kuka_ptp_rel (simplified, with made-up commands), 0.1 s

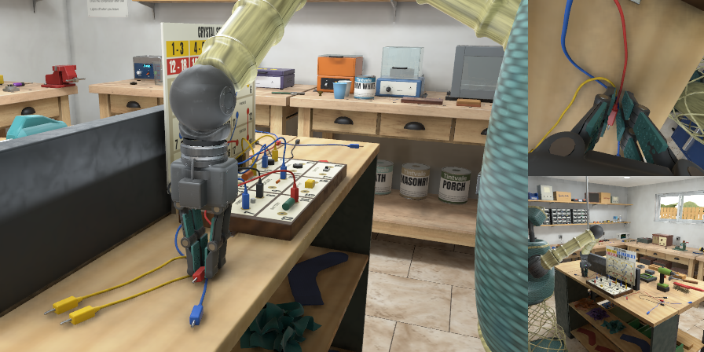R joints 120 2 60 113 -68 -55 167, 517 192 902, 0 -1 -100, -94 -33 0, 14. Torso joints 604. Base. Camera 52 684 1219, 57 -77 -27, -80 -60 2

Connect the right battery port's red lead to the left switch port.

GRIP(0.0)
